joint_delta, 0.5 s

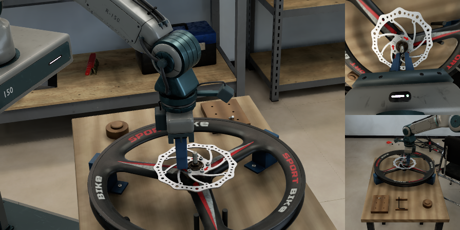R joints 25 59 17 63 -17 60 -35, 697 -188 109, 1 0 -100, 46 -89 0, 12. Torso joints 556. Camera 1099 -1018 745, -39 77 -50, 90 42 -5

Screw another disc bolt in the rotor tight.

R534512569498435512181500
